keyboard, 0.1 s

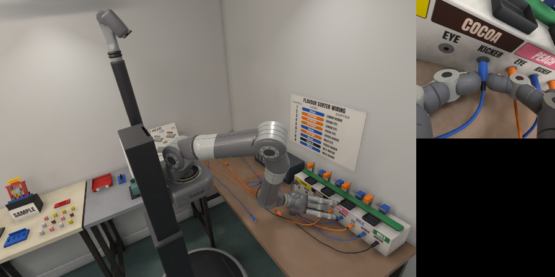R 425 835 788, 90 42 11, 32 -47 -82, 5, tips 0 -18 158, 30 95 176, 0 11 161, -30 95 176. Base. Camera 882, -6 45 89, 99 14 0

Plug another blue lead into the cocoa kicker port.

> d1 x5
